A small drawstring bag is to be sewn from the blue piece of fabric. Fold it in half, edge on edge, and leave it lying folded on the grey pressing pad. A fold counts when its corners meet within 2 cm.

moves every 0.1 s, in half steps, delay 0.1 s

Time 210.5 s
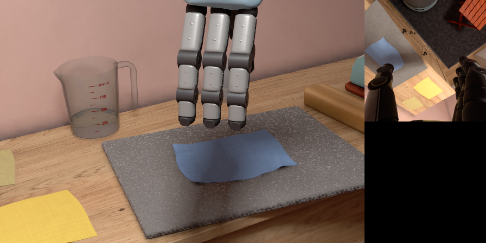C524 R509564429500600500470500405152t500408676i530590678m500590678r470590678e606434418

hold
R502502510500504500500t500503500i500497500m500497500r500497500
R508504525500512500500t500507500i500493500m500493500r500493500
R515506544500520500500t500510500i500490500m500490500r500490500
R520508559500524500500t500510500i500489500m500489500r500489500
R523512575500526500500t500509499i500490499m500490499r500490499
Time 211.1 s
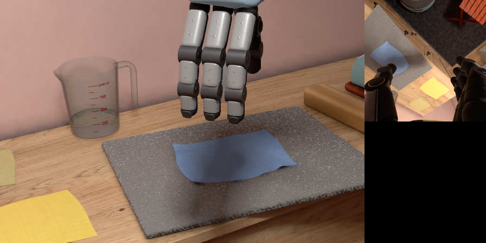C524 R511565438500600500458500409139t500417677i530580679m500580679r470580679e607434420

R525516587500528500500t500508499i500490499m500490499r500490499
R529520593500530500500t500507500i500490500m500490500r500490500
R530524591500528500500t500506500i500489500m500489500r500489500
R530526591500528500500t500507500i500489500m500489500r500489500
R529530590500528500500t500508500i500488500m500488500r500488500
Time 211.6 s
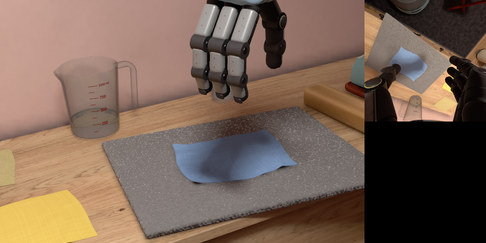C524 R519571462500600500435500424112t500428676i530563678m500563678r470563678e607435429

R527534589500528500500t500508499i500488500m500488500r500488500
R527540586500528500500t500509499i500488500m500488500r500488500
R527548583502528501500t500509500i500488500m500488500r500488500
R525554579502528501500t500510500i500495500m500495500r500495500e477528530
R523562572500528500500t500511500i500495500m500495500r500495500
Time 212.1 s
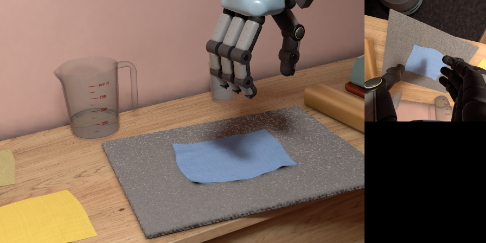C524 R526583486499600500417499445085t500439676i530547678m500547678r470547678e603441439

R519570564500528500500t500511500
R517570551502528501500t500510500
R511562536502528501500t500501500
R507548519502524501500t500503500i500497500m500497500r500497500
R504534511502518501500t500502500i500499500m500499500r500499500
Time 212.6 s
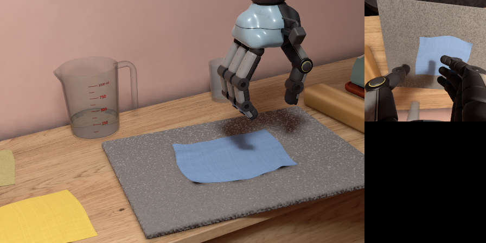C524 R529601498499600499405499468072t500449676i530544678m500544678r470544678e595451447

R503518505500510500500t500502500
Rt500505500i500498500m500498500r500498500
Rt500503500i500501500m500501500r500501500
hold
Ri500499500m500499500r500499500
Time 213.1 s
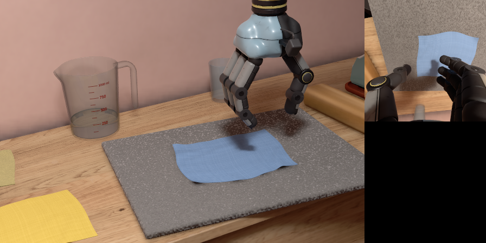C524 R530603499499600499404499472067t500453676i530544678m500544678r470544678e594453448

R498508499t500504500i500496500m500496500r500496500
R498520499t500507500i500495500m500495500r500495500
R498532499t500505500i500495500m500495500r500495500
R500538500t500505500i500495500m500495500r500495500
R500542500t500505500i500495500m500495500r500495500
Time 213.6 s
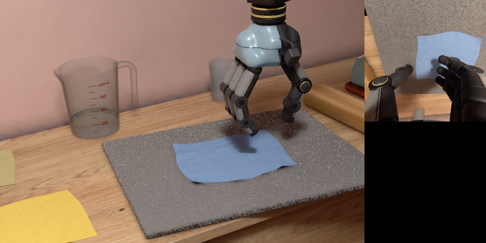C524 R529609499499600499404499472057t500458676i530538678m500538678r470538678e591456449

R500540500t500503500i500499500m500499500r500499500
R500536500t500506499i500498500m500498500r500498500
R498530499t500503500
R500522497t500503500i500498500m500498500r500498500
R501514498t500501500i500499500m500499500r500499500
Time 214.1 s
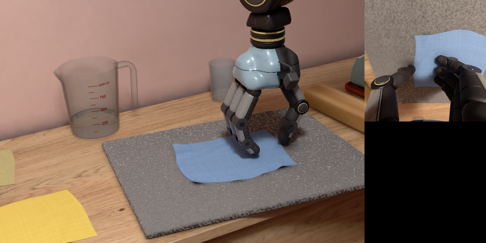C524 R529619498499600499404499472048t500464676i530535678m500535678r470535678e588461452

R500508500t500499500
Rt500499500
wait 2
R504506501t500502500i500498500m500498500r500498500
R507504501t500505500i500495500m500495500r500495500
R509504502r500495500
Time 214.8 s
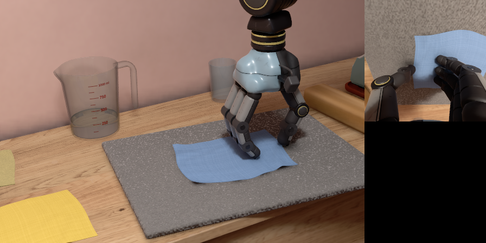C524 R529619499499600500404499472045t500465676i530534678m500533678r470534678e588461452

R509504502t500505500i500495500m500495500
R507504501t500505500i500495500m500495500r500495500
R507504501t500505500i500495500m500495500
R507504501i500495500m500495500r500495500
R507504501t500505500i500495500m500495500r500495500
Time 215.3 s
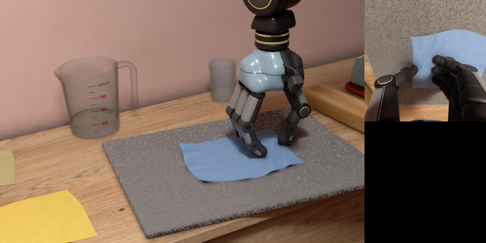C524 R531619499499600500404499472032t500471676i530527678m500526678r470529678e589461453

R507504501i500495500m500495500r500495500
R509504502t500504500i500495500m500495500r500495500
R509504502t500504500i500495500m500495500r500495500
R509504502t500504500i500495500m500495500r500495500
R509504502t500504500i500495500m500495500r500495500
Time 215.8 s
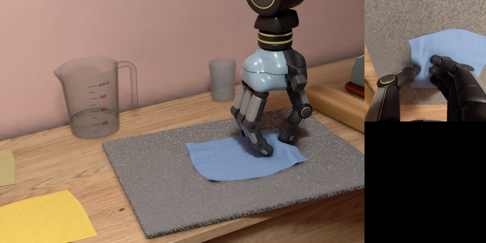C524 R533619499499600500404499472021t500476676i530521678m500520678r470523678e590460453

R509504502t500504500i500495500m500495500r500495500
R509504502t500504500i500495500m500494500r500495500
R509504502t500504500i500495500m500494500r500495500
R509504502t500504500i500495500m500494500r500495500
R507504504t500504501i500495500m500494500r500495500
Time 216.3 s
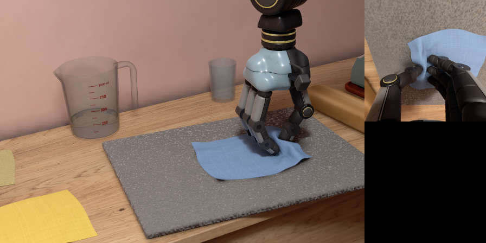C524 R534619500499600499404498472010t500481676i530514678m500514679r470517678e591460454

R506504502t500504500i500494500m500494499r500495500
R504504501501500498500t500505500i500494500m500499499r500495500
Rt500505500i500494500r500495500
R502502501t500505500i500494500r500495500
Rt500505500i500494499r500495500
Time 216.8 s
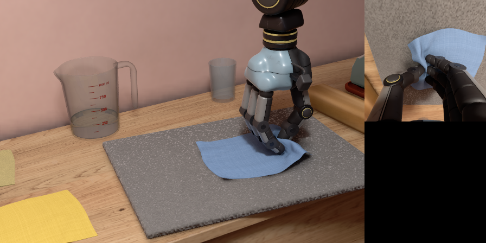C524 R534619500499600500404499472001t500487676i530508679m500512678r470510678e591459453

R502502501t500505500r500494500
R500496500t500505500r500494500
R497490500t500506500i500498500r500495500
R494482500t500503499i500499500r500499499
R490474497t500506497i500497499m500495499r500498499
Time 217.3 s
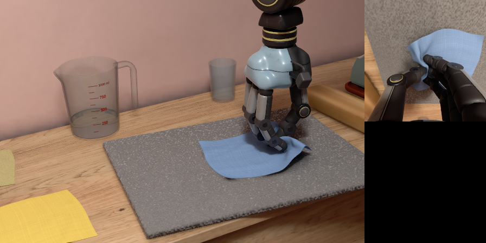C524 R534617500499600500404499472000t500491677i530503678m500515679r470504678e591458453

R481470494t500507496m500493498r500497498e497490479
R472470492i500497499r500497499
R462476489
R458484491
R455496488
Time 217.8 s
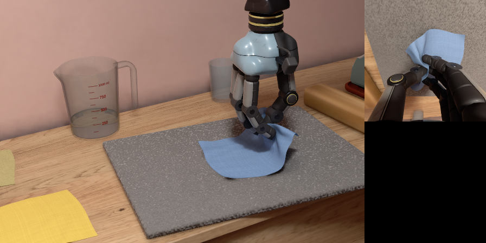C524 R526610498499600500404499472000t500492676i530500677m500515679r470501677e589457448

R454506487
R462512489501500498500
R471514491
R480516493
R487512497
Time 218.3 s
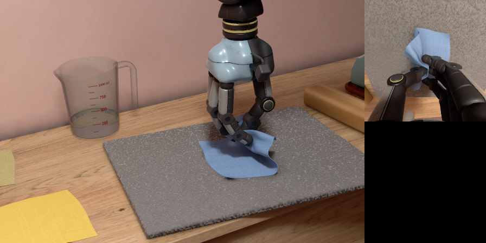C524 R516613495500600500404500472000t500492676i530500677m500515679r470501677e584463446

R493506499
hold
hold
hold
hold
R506502500500496500500
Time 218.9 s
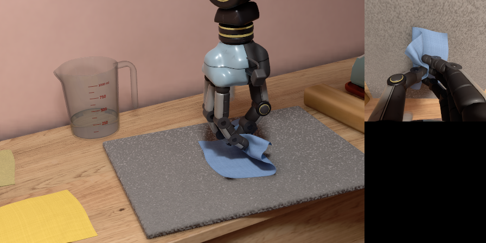C524 R515613495500600500404500472000t500492676i530500677m500515679r470501677e583464446

R508502499500492500500
R508502499500492500500
R506502500500494500500m500493498
R506502500t500500499i500506501m500497499r500506501
Rt500488500i500515501m500505499r500516501
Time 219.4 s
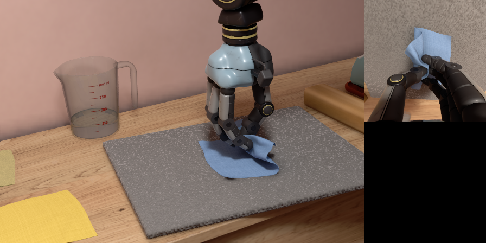C524 R517614494500600501406500467000t500492676i530501677m500515679r470502677e584463447

R500500500t500481500i500521501m500510499r500522501
Rt500481500i500516500m500511500r500519501
Rt500487500i500514500
Rt500494500r500506500
Rm500501500
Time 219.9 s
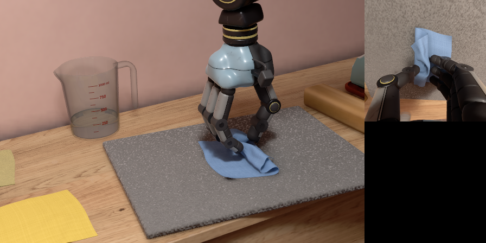C524 R517614494500600501406500467029t500473676i530523678m500525678r470524678e584463447

Rt500499500i500503501m500501500
R498494499t500496500i500505500m500504500r500505500
R497486497t500492500i500508500m500508500r500508500
R494476498t500489500i500510500m500510500r500510500
R493466499t500488500i500512500m500511500r500511500
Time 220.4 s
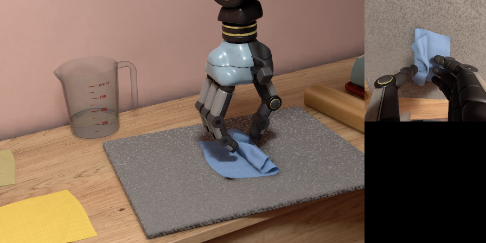C524 R517611494500600500406500467042t500466676i530532678m500532678r470532678e585462446

R493454499t500488500i500512500m500512500r500512500
R494444498t500488500i500512500m500512500r500512500
R494436498t500487500i500512500m500512500r500512500
R494432498t500487500i500512500m500512500r500512500
R496436499t500487500i500512500m500512500r500512500
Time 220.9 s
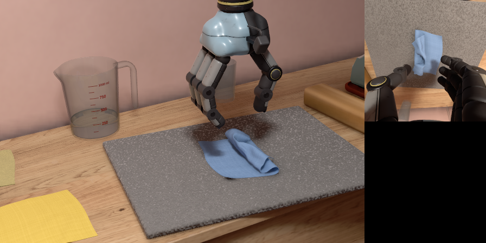C524 R515596493500600501406500467077t500449676i530549678m500549679r470549678e590454443

R497446500i500509500r500509500
R498458499498500499500t500494500
R500470500
R500484500
hold
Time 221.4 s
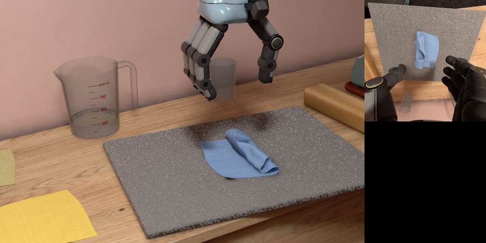C524 R515585493500600500406500467094t500440676i530558678m500557678r470558678e593450441

hold
hold
R497510500499500502500
R494524500
R493536502500500503500
R492544501499500504500e482520506
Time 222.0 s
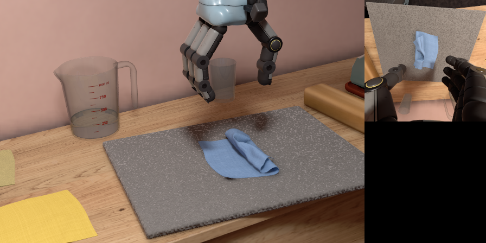C524 R514589493500600500406499467094t500440676i530558678m500557678r470558678e592452442

R490552499499500504500e479526509
R487558500
R486562498499500504500
R486558498
R490550499499500504500
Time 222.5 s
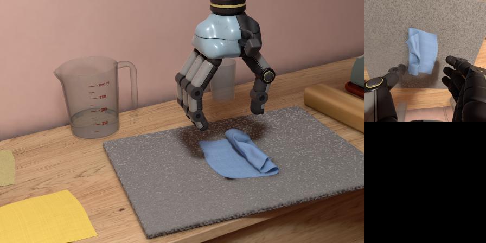C524 R510604493496600499406496467094t500440676i530558678m500557678r470558678e586461446

R490542497499500504500
R493532496
R494524498500500503500
R490518497
R488514495
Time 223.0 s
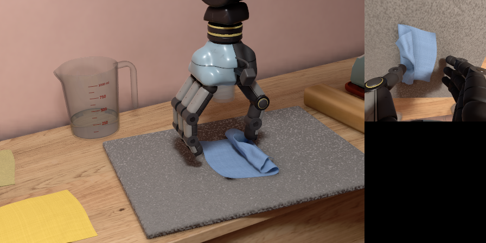C524 R508614493494600498406494467094t500440676i530558678m500557678r470558678e583466449

R485510493
R482506493
R482502493
R485502493
R491502495
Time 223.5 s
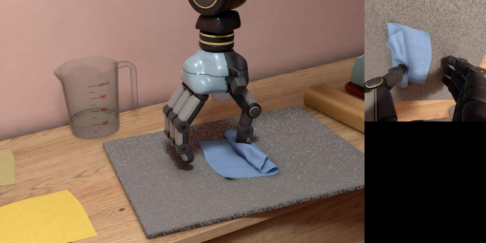C524 R503616491494600498406493467094t500440676i530558678m500557678r470558678e580469448

hold
hold
hold
hold
hold
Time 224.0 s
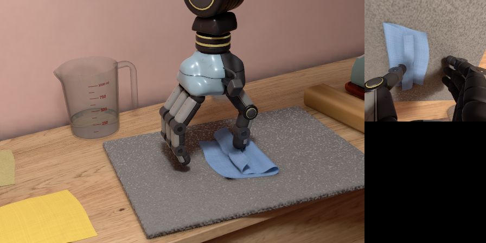C524 R502616490494600498406493467094t500440676i530558678m500557678r470558678e580469448

hold
hold
R494498498
R488500495
R481500492
R478502489
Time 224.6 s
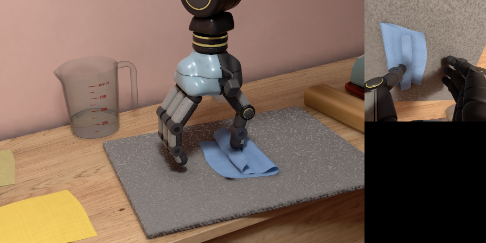C524 R500616489494600498406493467094t500440676i530558678m500557678r470558678e579470447

R475502486
R472500487
R472500487
R473500488
R478502489
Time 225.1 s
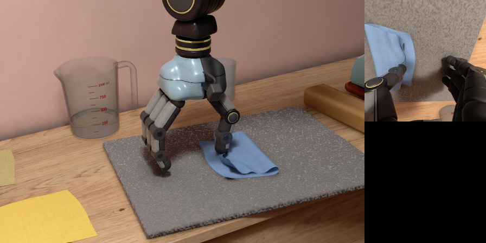C524 R493616486494600498406493467094t500440676i530558678m500557678r470558678e576474444

R482500490
R490494494
R494484498500500500500
R496470499500500497500
R496460499501500496500
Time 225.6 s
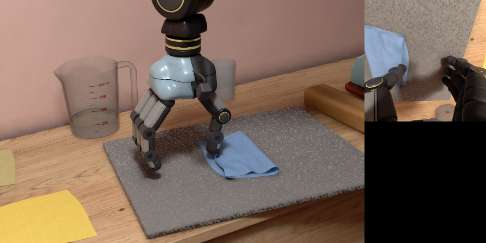C524 R490613484495600498406494467094t500440676i530558678m500557678r470558678e575474443

R497448500
R497438500501500496500e508476481
R499432502e510474479
R498434499501500496500
R500438500
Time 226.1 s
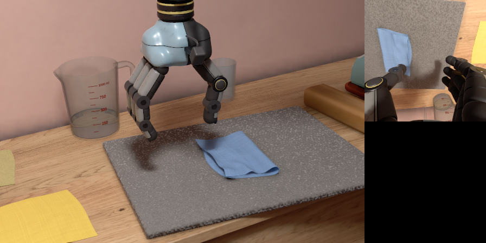C524 R489597484498600499406498467094t500440676i530558678m500557678r470558678e578467438

R500446500501500496500
R500460500
R498472499
R500484500
hold
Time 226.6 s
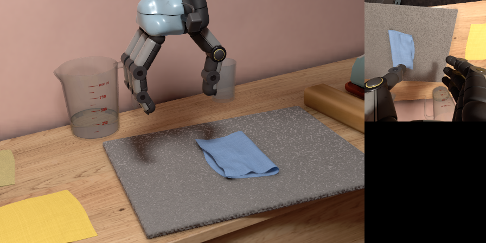C524 R489586484499600500406499467094t500440676i530558678m500557678r470558678e580463437

hold
hold
hold
hold
hold
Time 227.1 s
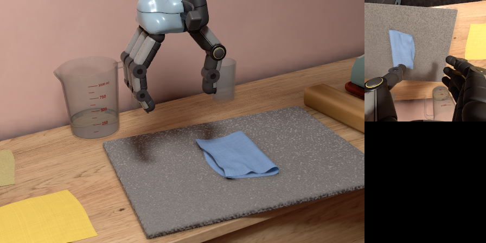C524 R489586484500600500406500467094t500440676i530558678m500557678r470558678e580463437

hold
hold
hold
hold
hold
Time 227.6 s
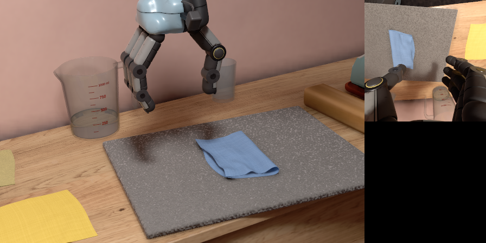C524 R489586484500600500406500467094t500440676i530558678m500557678r470558678e580463437

done
